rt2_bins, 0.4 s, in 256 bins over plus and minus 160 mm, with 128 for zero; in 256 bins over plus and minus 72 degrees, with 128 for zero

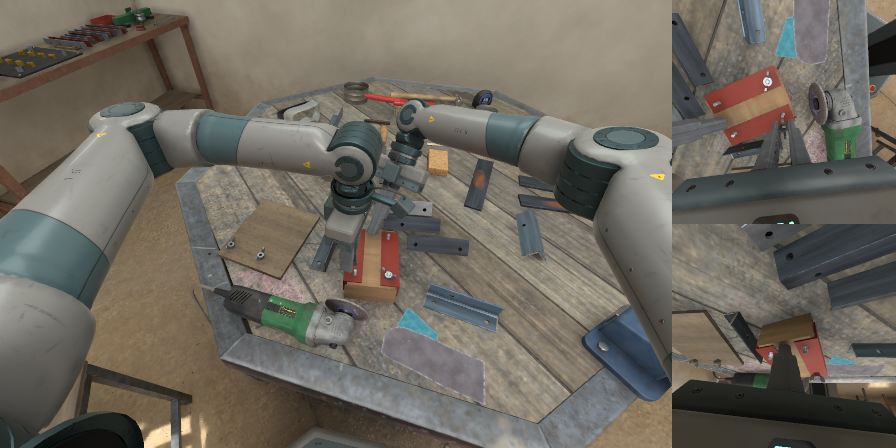R 608 21 77, -50 23 -83, -42 -91 0, 0. L 485 60 103, 0 0 -100, -99 17 0, 15. Base. Head 11 47. Camera 132 16 598, 67 13 -73, 20 -98 0

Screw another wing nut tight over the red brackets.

0 128 128 128 128 128 128 255 127 119 124 128 128 127 255 128 128 128 128 128
